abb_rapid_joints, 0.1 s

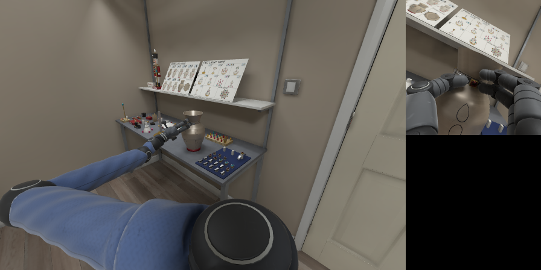R joints 82 -2 100 99 -23 20 -18, 486 -996 968, -41 -87 28, -79 49 37, 21, tips 0 -23 158, 15 20 160, -15 21 160. Torso joints 432. Base. Head -72 22. Camera 84 -94 1285, 28 -88 -38, -95 -31 0
MoveAbsJ [81.8,-1.7,100.1,99.1,-22.8,20.0,-17.8], vmax, fine, tool0;
g_MoveTo 21.0;
Set_thumb [0.0,-22.6,158.4];
Set_index [15.2,20.5,159.8];
Set_middle [-15.2,21.2,160.3];
Set_torso [432.0];
Set_base [0.0,0.0,0.0];
Set_head [-72.2,22.3];

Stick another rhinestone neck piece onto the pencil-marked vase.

MoveAbsJ [81.5,-1.2,99.7,97.8,-22.7,22.1,-18.9], vmax, fine, tool0;
Set_thumb [0.0,-22.5,159.0];
Set_index [15.2,20.2,159.6];
Set_middle [-15.2,21.2,159.5];
Set_head [-72.1,22.4];
